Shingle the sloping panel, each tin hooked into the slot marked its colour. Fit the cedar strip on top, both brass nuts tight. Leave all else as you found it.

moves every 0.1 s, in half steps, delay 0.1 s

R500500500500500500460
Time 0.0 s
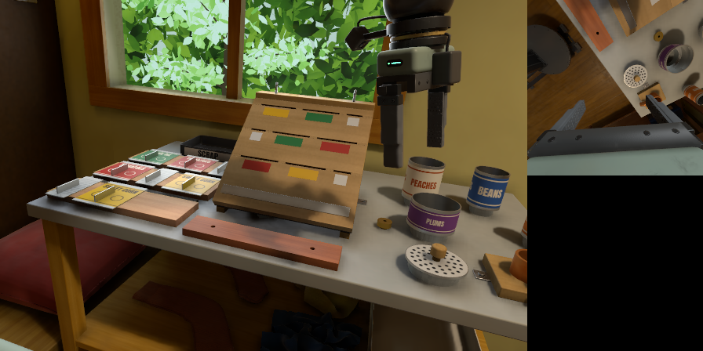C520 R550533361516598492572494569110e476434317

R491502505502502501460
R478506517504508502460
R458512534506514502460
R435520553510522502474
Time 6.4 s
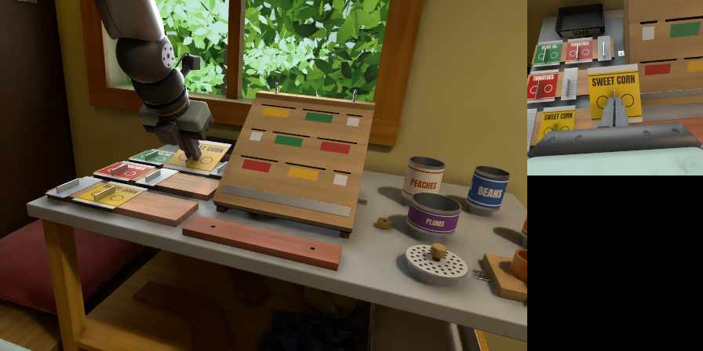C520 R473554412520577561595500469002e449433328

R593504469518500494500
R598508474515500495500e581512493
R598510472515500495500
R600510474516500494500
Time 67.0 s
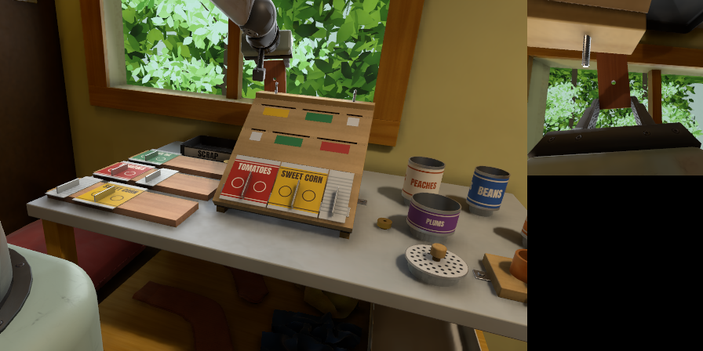C520 R506513488520541589402511517055e439455372

R482470492493498506500
R453478489488498512500
R418490483482494516500e483456469
R401496478480492518500e469462470
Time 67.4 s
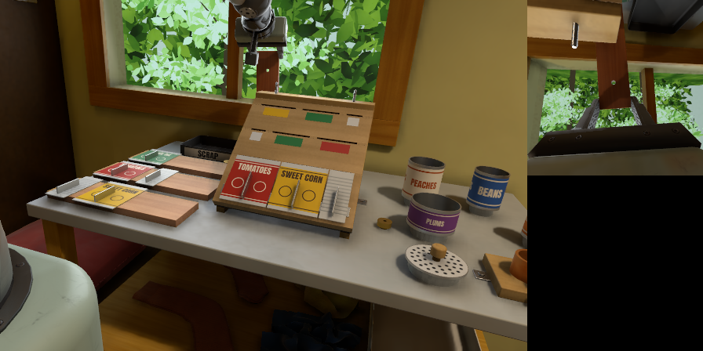C520 R496508485514551585401505514055e439446367

R398502475480492518500e464468472
R402506470478490517500e465474475
R412508466477488514500e468480478
R420508464478486512500e471484481
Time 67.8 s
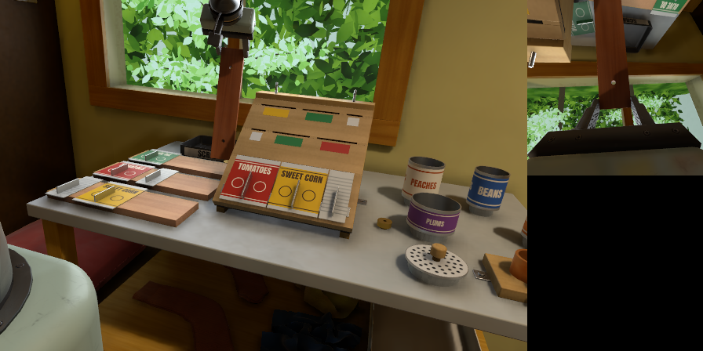C520 R475509479501565576400494506055e431440361

R431510463479486509500
R440512462482484506500
R448516459483482504500
R453518457481482503500
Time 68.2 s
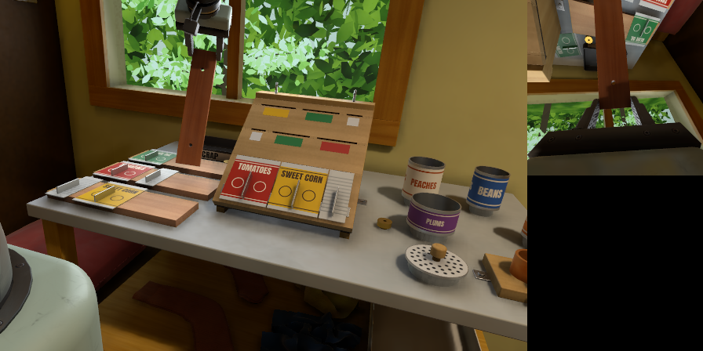C520 R461512470489575566401490496055e427437357

R460518455480482500500
R466522451481480499500
R471524449482478497500
R477526447483478495500e489494491
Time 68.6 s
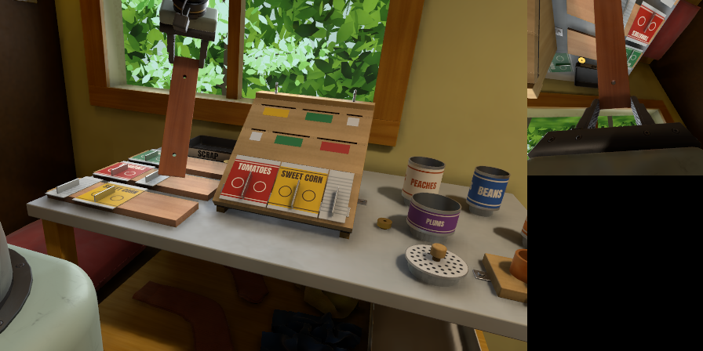C520 R454517459482583552402489482055e425434354

R485530444483476493500e488496493
R491534440482476490500e492496492
R496536438481474488500e494498493
R500540433479472487500e493500497
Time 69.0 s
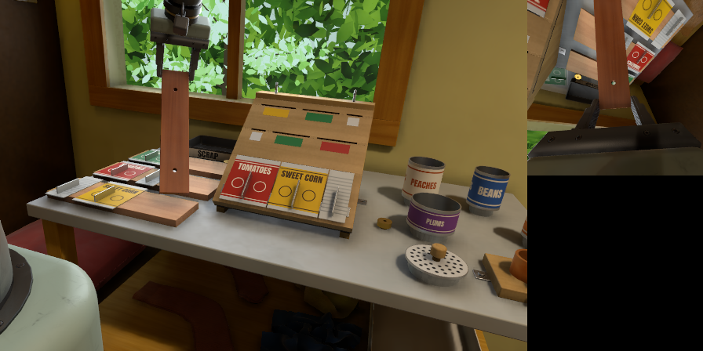C520 R451524446480591537406493465055e423433352

R506544433480472485500
R510544435481472483500
R514546434481472483500
R519548434482472482500
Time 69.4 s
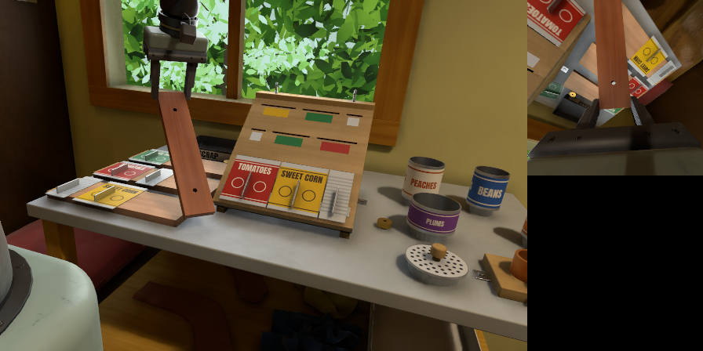C520 R453534432485597520415498447055e421433352

R520548437482472482500
R518548440482472482500
R522550442482472480500
R524550443482472480500
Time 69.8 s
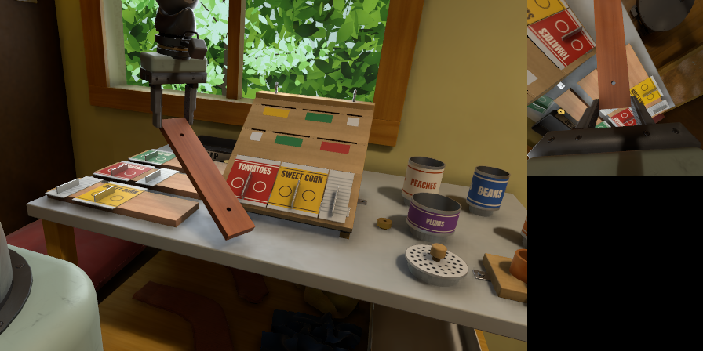C520 R458545418497600505429501430055e418436353

R526550444482472480500
R527550446485472479500
R526550448486474477500
R527550451484474476500
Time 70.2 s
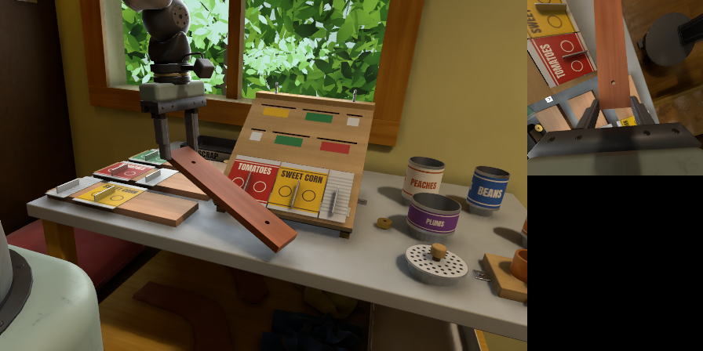C520 R464556406513599495446503416055e413440355

R527550455484474476500
R527550457486474477500
R524548462488476478500
R522548468489480480500
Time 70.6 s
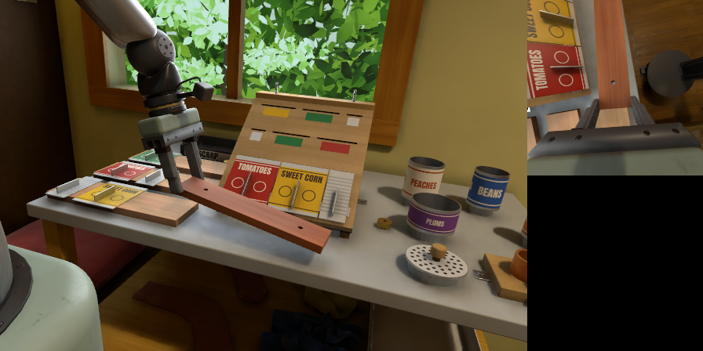C520 R470567397532594489464501407055e406448358

R516558478493488486500
R509566489497494492500
R504554495
R500534500
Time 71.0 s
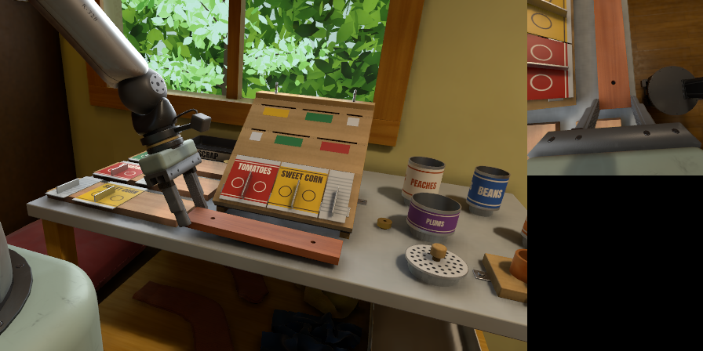C520 R472580394539591488470500405055e403458364

R500516500
R497506501
hold
hold
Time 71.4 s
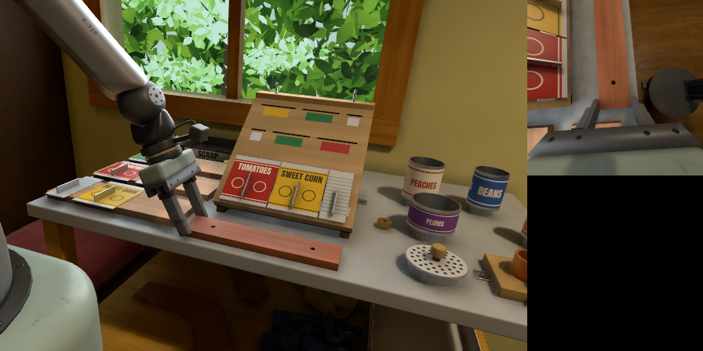C520 R472582394540591487470500405055e402460364

R500502500501500503520
R500502500
hold
hold
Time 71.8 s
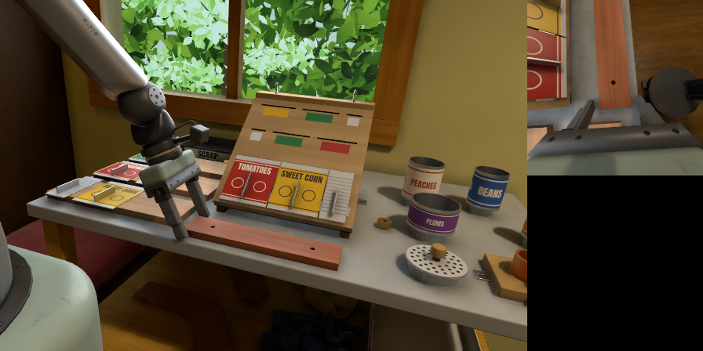C520 R472582394540591488470500405075e403460365

R500496500
R500484500
R499470502500500500460
R499456513502498501460
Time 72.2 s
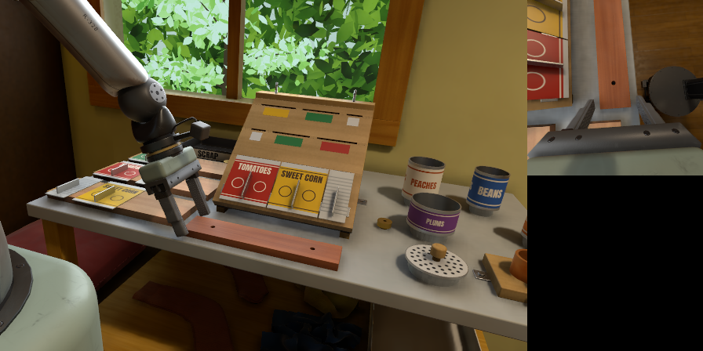C520 R472579394539591488470500405064e403457363

R497452529503498499460
R492462560506498496482
R491478589509496493500
R497490605512494492500e484544517
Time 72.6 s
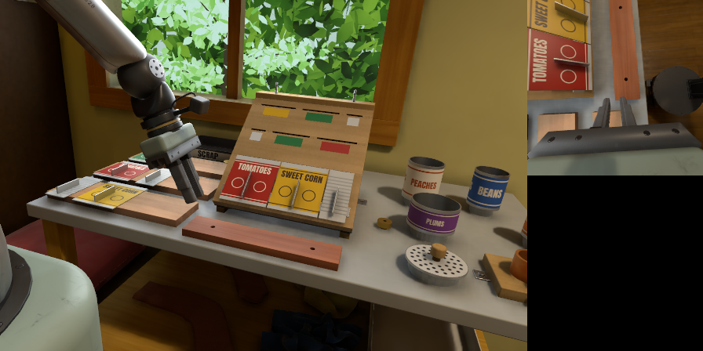C520 R471570406542591493473505404018e400457361

R507496607515492491500
R516498606515492491500
R530496606516494494500
R537496604516492494500
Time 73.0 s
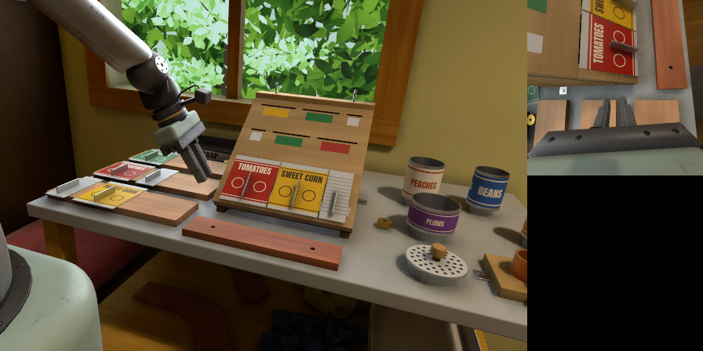C520 R474570430547588505478517404018e401467367

R542496602515492491500
R545496601515492491500
R547496600516492492500
R548496598516494492500
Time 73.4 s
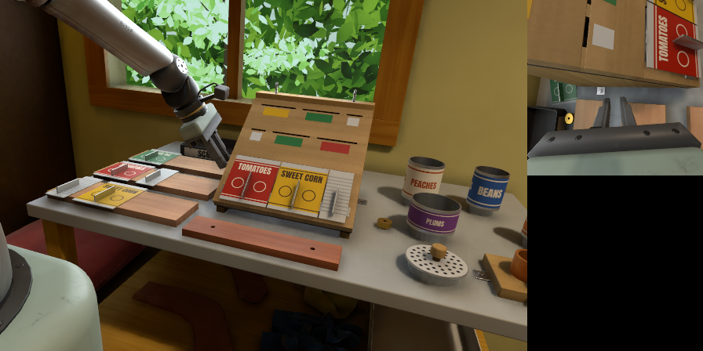C520 R483569452552584517485528405018e410477375

R547496600514494493500
R546496602514492493500
R546498597516492492500
R540506586514494493500
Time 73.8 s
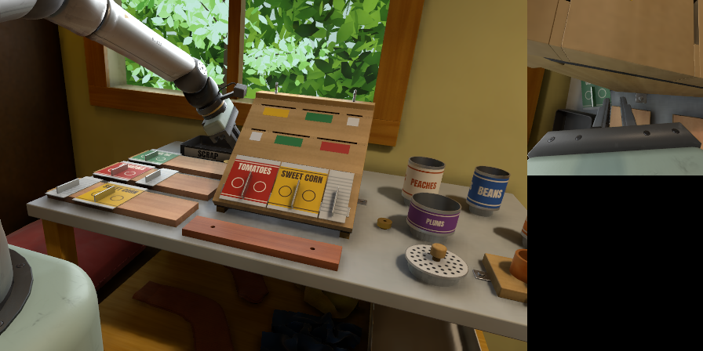C520 R493568474556578528491539408018e423490382

R533516572510496496500
R521520548
R512518524503498499500
R505510509503498499500
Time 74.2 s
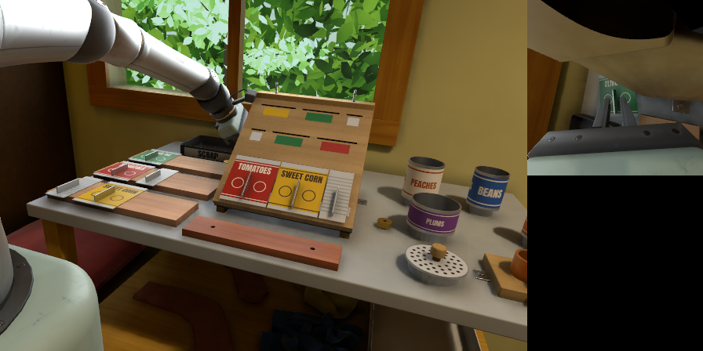C520 R497571485557576532494543410018e434502384

hold
hold
hold
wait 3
R500508504
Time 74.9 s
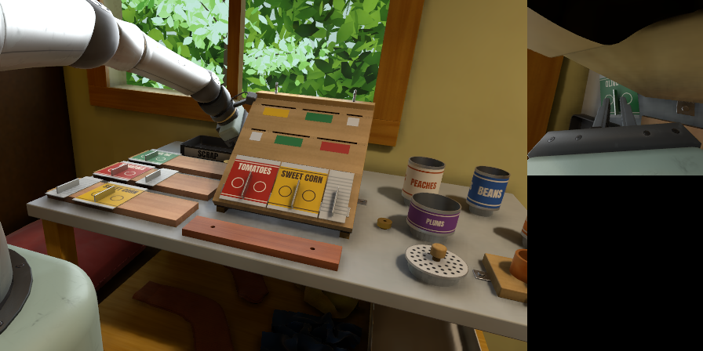C520 R498572485557575533494544410018e434502384

R503516508
R508524512
R509526515
R506524511
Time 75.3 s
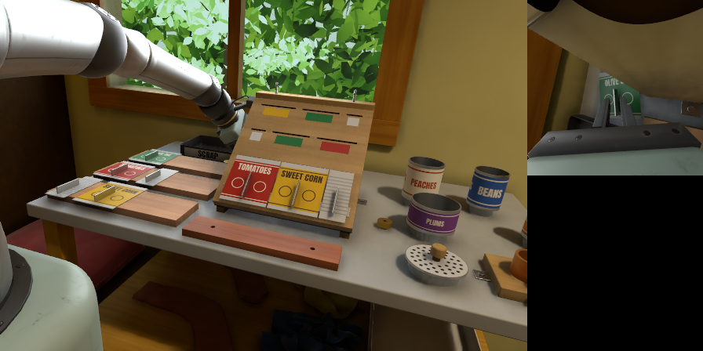C520 R499576487557575533494544410018e441509385

R502516505
R501506503
R501504503500500500483
hold
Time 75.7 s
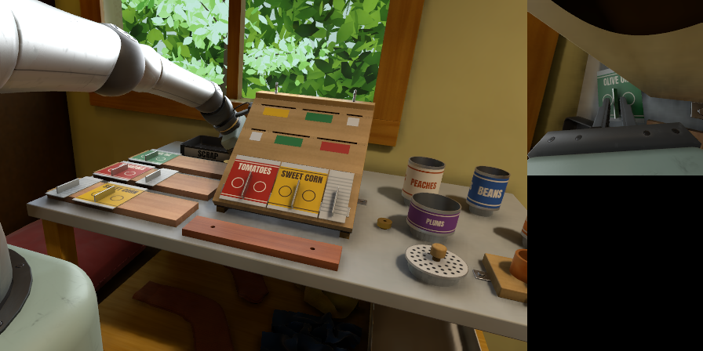C520 R499579489557575533494544410015e444512384

R500506500
hold
hold
hold
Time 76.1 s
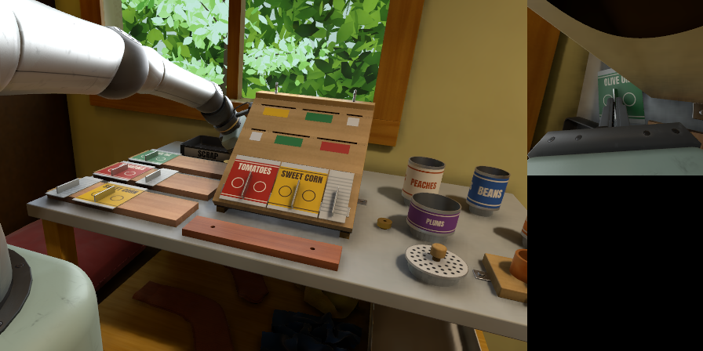C520 R499579489557575533495543410004e445512384

R499490497
R497470497
R485442505
R473426513
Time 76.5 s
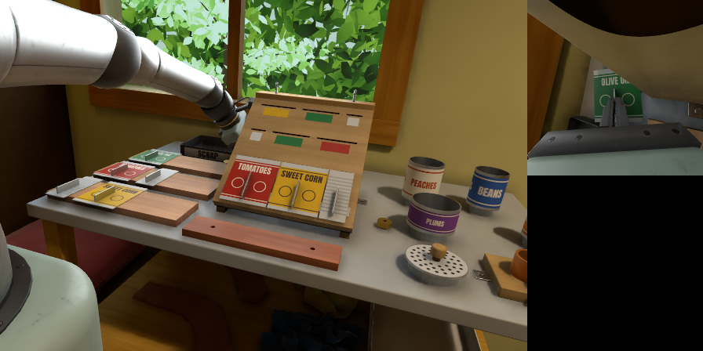C520 R498572489556576533494543410002e441506385

R469420513
R468424510
R458434508
R441444506500498500500
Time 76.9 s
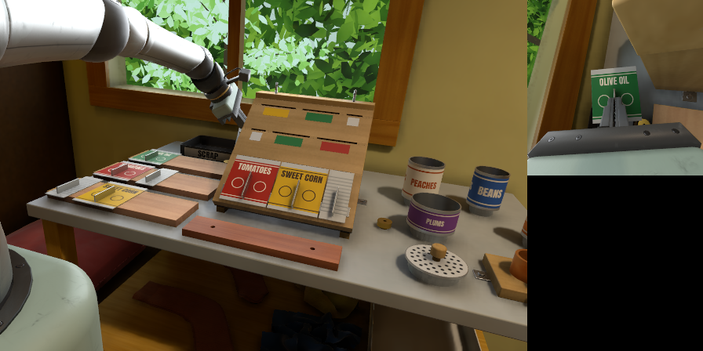C520 R490556491557576533494544410002e437498385

R434446496499494497500
R435440484499488497500
R439430470499480497500e404412466
R442422458499476497500
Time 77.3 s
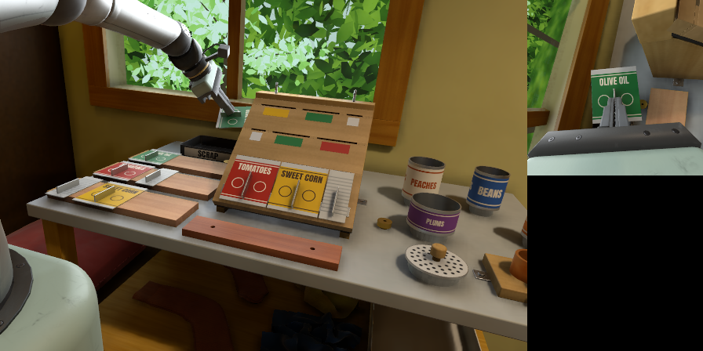C520 R476542488554575538504543410002e420483380

R447420450498472495500
R456426440497466492500
R477440425498460488500
R496454412500454485500
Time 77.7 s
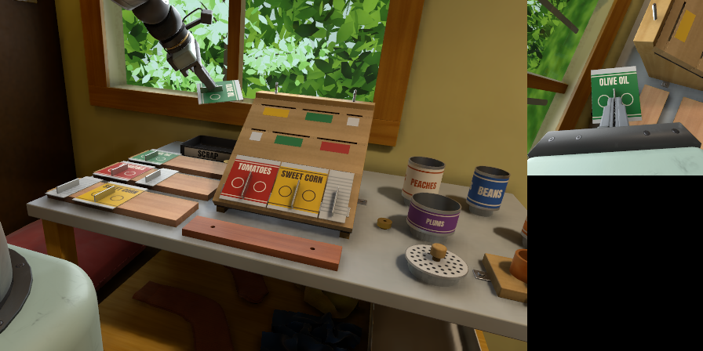C520 R467526475547572551530542414002e407457365

R517476403499452482500
R529490399500454480500
R535496400501456477500
R535494402500458474500
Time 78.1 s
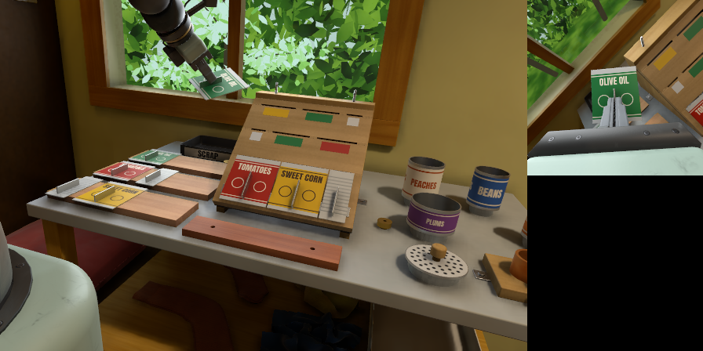C520 R472522453537565567564535431002e419431348

R538498403501462472500
R546506406502466470500
R554522416503470473500
R562536429501474477500
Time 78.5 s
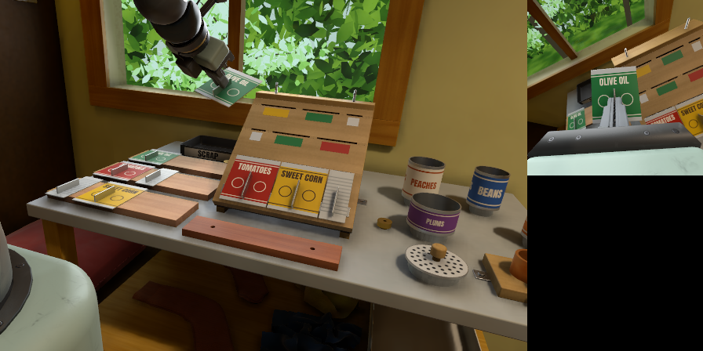C520 R482524433530556577586519452002e434421339

R572550441502480479500e540518534
R575556449501486481500e536536554
R575562455501488483500e540546564
R575564460502488486500e545556569
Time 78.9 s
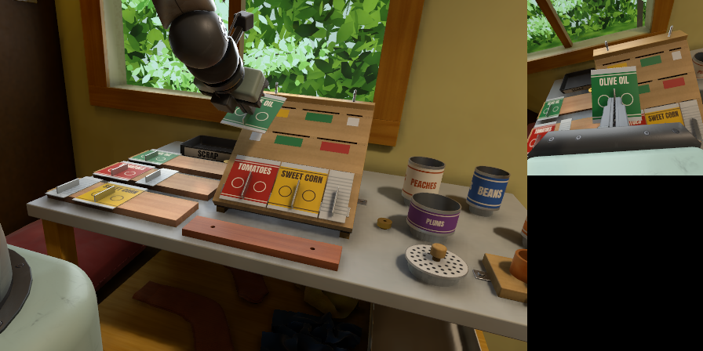C520 R498536422528551581593506464002e443427349

R565564473501490487500
R553558487502492490500
R532542500
R514528508
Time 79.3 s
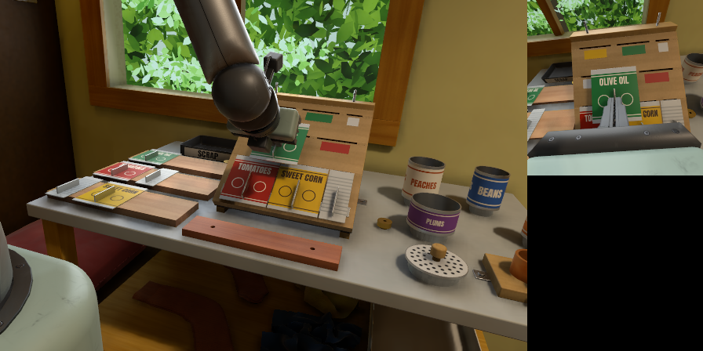C520 R509548418526548583595500470002e452440361

R503512508
hold
hold
hold
hold
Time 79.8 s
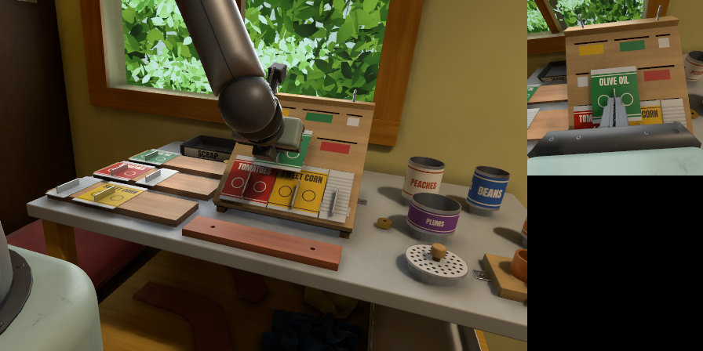C520 R510550419526548583595500470002e452441363

hold
R500504504503498499500
R501506507504498500500
R502508505
R501504503502500501500
